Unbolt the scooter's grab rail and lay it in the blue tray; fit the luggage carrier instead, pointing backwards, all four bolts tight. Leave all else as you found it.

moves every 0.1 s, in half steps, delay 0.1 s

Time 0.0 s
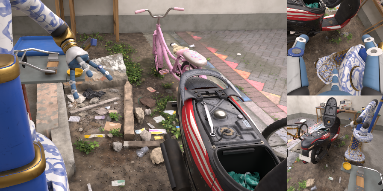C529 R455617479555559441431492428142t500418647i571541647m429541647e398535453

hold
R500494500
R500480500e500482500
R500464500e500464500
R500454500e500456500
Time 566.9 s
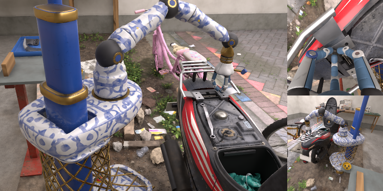C529 R601664562500600500419500441015t500484646i513508645m485506646e527567563

Rt500498500
hold
R501498502500488500500t500498500
R501494502500446500500
R500490500501404502500t500499500
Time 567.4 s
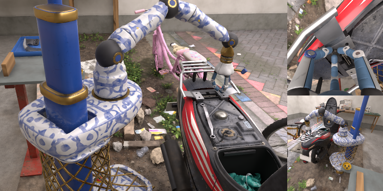C529 R601663563500600500438500421017t500482646i513508645m485506646e528566562

R499490498501384502500i501500500m499501500
R500492500503380500500i502501501m499502500
R500494500502382499500t500499500
R500496497500380500500i502501501m499502501
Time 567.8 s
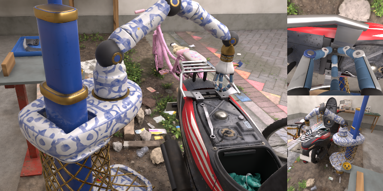C529 R601662563500600500511500401019t500482646i514509646m484508646e529561556

R500500500501380502500t500499501
R500500500501382502500
R500498500501382502500m500501500
R500500500500382500500
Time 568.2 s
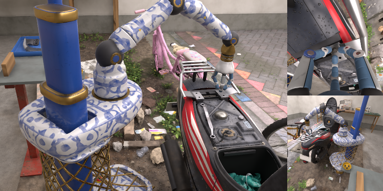C529 R601662562500600500585500447021t500481647i515509646m484509647e532559549

R500500500503382500500
R500498500503380500500
R502498499501380502500
R500500500500382500500
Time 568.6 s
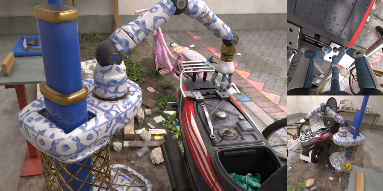C529 R601662563500600500594500533021t500481647i515509646m484509647e534558543

R500502500500382500500
R499500498501382502500
R500500500501380502500
R500500500502380499500
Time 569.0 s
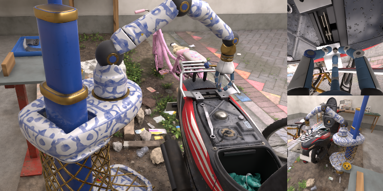C529 R601662563500600500522500598021t500481647i515509646m484509647e536558536

R500500500502382499500
R500498500501382502500
R500498500500380500500
R499500498500380500500
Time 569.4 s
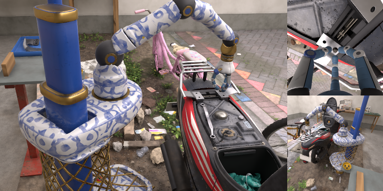C529 R601662563500600500447500585021t500481647i515509646m484509647e539559530

R499502498500380500500
R502504499503384500500
R500506500503382500500
R500506500500392500500
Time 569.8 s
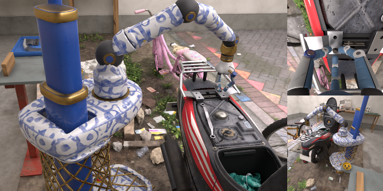C529 R601662562500600500401500511021t500481647i515509646m484509647e541562523

R500508500500436500500
R500508500500478500500t500504500i498499500m503498500
Rt500506500i496498500m504497500
Rt500505500m504497500
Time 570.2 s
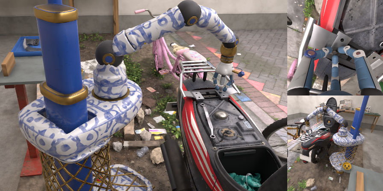C529 R601664562500600500402500482015t500486647i513508646m486508647e542563522

Rt500504500i496498500m505497500
Rt500503499i498498499m503498499
Rt500506496i494496496m508496495
Rt500510494i490494493m512493492
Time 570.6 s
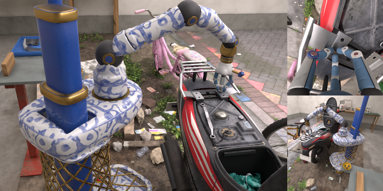C529 R601664562500600500402500483010t500487647i511506646m488507647e542563522

Rt500507496i493496496m509495494
R500498500500512500500t500507497i494497497
R500498500500554500500m508495495
R500498500500596500500
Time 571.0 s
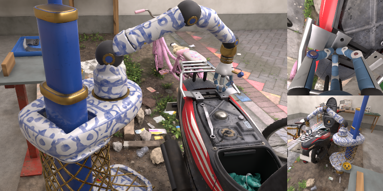C529 R601664562500600500400500500009t500488646i510506645m489507646e542563523

R500498500500616500500t500508497i492496496m509493495
R500500500500620500500t500509496i490495495m510492494
R498500501497618500500t500509495i490494494m511492493
R500500500497620500500
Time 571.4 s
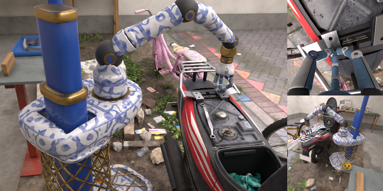C529 R601664562500600500436500577008t500489646i510506645m489506646e540560529

R500500500500618500500m512492493
R500500500500618500500
R500500500498620501500
R500498500498620501500
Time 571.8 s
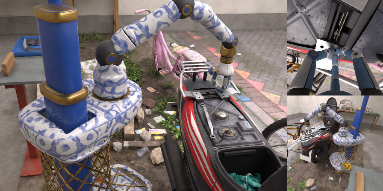C529 R601664563500600500520500598008t500489646i510506645m489506646e537559536

R502500499499620498500
R502500499499618498500
R500500500498620501500
R500500500498620501500
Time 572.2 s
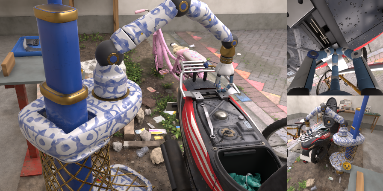C529 R601664563500600500589500545008t500488646i510506645m489506646e535559543

R500500500499618498500
R499500498499618498500
R500500497500620500500
R500500497500620500500
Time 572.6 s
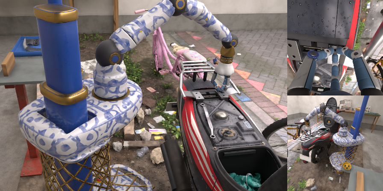C529 R601664563500600500591500458008t500488646i510505645m490506646e532560549

R499500498497620500500
R500500500497618500500i489496494m510493494
R500500500499616498500
R499500498500618500500
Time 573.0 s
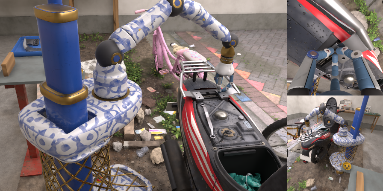C529 R601664563500600500525500403008t500488646i510506645m489506646e530563555

R499500498500620500500
R499500498497620500500
R499500498497620500500
R500500500499608498500
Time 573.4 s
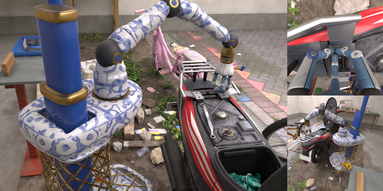C529 R601664562500600500431500427008t500488646i510506645m489505646e528566561

R499500498500566500500
hold
Ri491494494m511494493
hold
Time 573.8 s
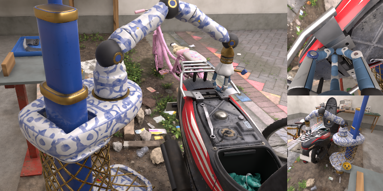C529 R601664562500600500419500441008t500488646i510506645m488505646e528567563

Rt500507497i494496497m508496496
Rt500502499i498499499m503499499
Rt500499500i500501500m499500500
Rt500498500i501501500m499501500
Rt500498500i502501500m498501500
Rt500497500i502501500m498502500
Ri502501500m498502500
Rt500497500
R501500502500490500500
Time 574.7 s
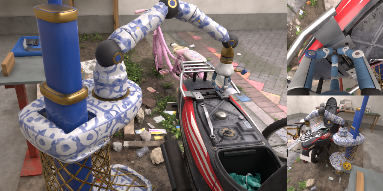C529 R601664562500600500419500441015t500485645i512508645m486507646e528567563

R501494502500446500500
R500490500500402500500m499500500
R499488498500384500500i501500500m499501500
R500492500500380500500t500499501i502501501
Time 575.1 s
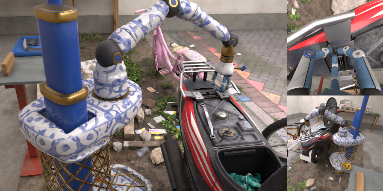C529 R601662562500600500478500402017t500483646i513508645m485507646e528564559

R500494500501380502500i503501501m499502501
R500496500501382502500
R500500500503382500500
R500500500503380500500
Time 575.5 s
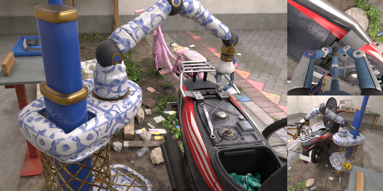C529 R601662563500600500563500422020t500482647i515509646m484509647e530560553

R500498500501382502500
R500500500500382500500
R500500500500382500500
R499498498501382502500
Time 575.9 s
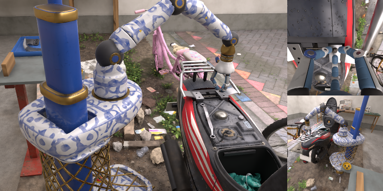C529 R601662563500600499600500500020t500482647i515509646m484509647e533559546

R502498499501382502500
R502500499503380500500
R500500500503380500500
R500500500500380500500
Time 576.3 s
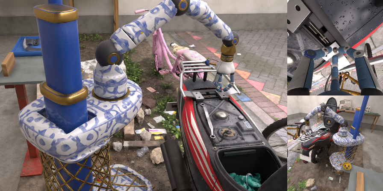C529 R601662562500600500570500571020t500482647i515509646m484509647e535558539

R500500500500382500500
R500500500501382502500
R499500498501382502500
R499500498502382499500
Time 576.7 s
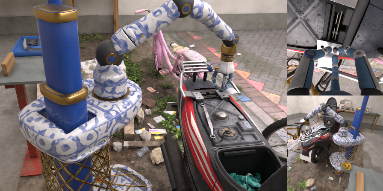C529 R601662563500600500489500599020t500482647i515509646m484509647e538559533

R500500500502380499500
R500498500500382500500
R500500500500382500500
R500504500501380502500
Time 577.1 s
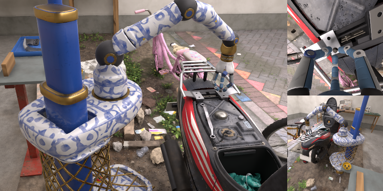C529 R601662563500600500415500553020t500482647i515509646m484509647e540560527

R500506500501380502500
R500508500502392499500
R500508500502436499500
R500506500500480500500t500503500i498499500m503498500
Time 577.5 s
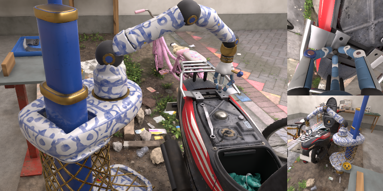C529 R601664562500600500401500484020t500482646i515509646m484509647e542563522

R500504500t500505500i497498500m504498500
R500502500500500500500m505498500
Rt500504500i497498500m505498500
Ri496498501
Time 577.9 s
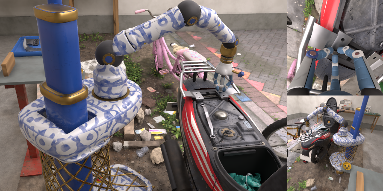C529 R601664563500600500402500482013t500487647i513507646m487508647e542563522

R499502498t500503498i497498498m505497497
Rt500507496i492495495m509494494
Rt500510494i488493492m514492491
R500500500500512500500t500509496i491495495m511494494
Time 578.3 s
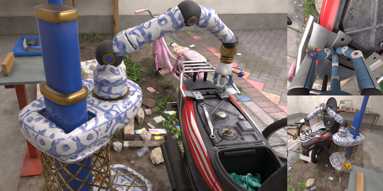C529 R601664563500600500402500482009t500488646i511506645m489506646e542563522

R500500500500554500500t500506497i494497496m509495495
R500500500500598500500
R500500500500616500500t500506497i492497496m508493495
R500500500498618501500t500507496i490498495m509492494
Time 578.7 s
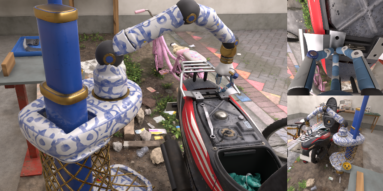C529 R601664563500600500409500541008t500489645i511504645m491508646e541561526

R499500498498620501500t500508496i489498495m509490494
R499500498497620500500i488498495m509489494
R500500500497620500500t500508496i488497494
R500500500498620501500m509489493
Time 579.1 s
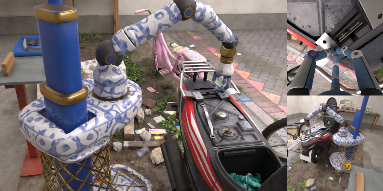C529 R601664563500600500476500597008t500489645i511504645m491508646e538560533

R500500500500618500500i488498494
R500500500499618498500
R500500500497620500500
R500500500498618501500m508488493
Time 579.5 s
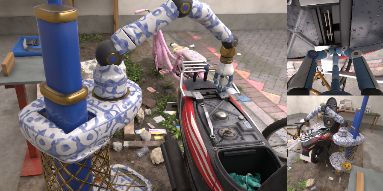C529 R601664563500600500561500579007t500489645i511505645m491507645e536559539

R500500500500618500500
R500500500500618500500
R500500500500620500500
R500500500497618500500
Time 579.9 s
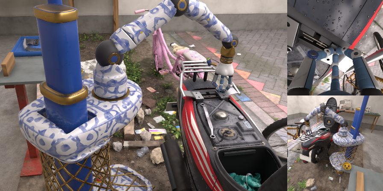C529 R601664563500600500600500501007t500488645i510505645m490506645e534560546

R499500498497618500500
R499500498500620500500
R499500498500618500500
R500500500499618498500t500509496i488499495m508489494
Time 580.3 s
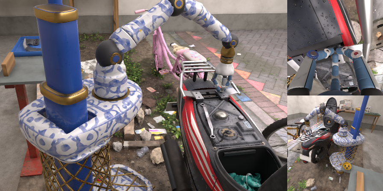C529 R601664563500600500555500416007t500488645i510505645m490506645e531561552

R498500501497620500500
R498502501500618500500
R499502498500620500500
R499502498497620500500i489497494m508488493
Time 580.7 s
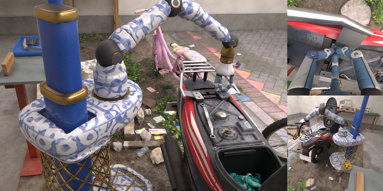C529 R601664563500600501479501402007t500489646i510506645m490506646e529564558

R498502501497618500500
R498502501499606498500
R498502501500564500500i490495495m509491494
hold
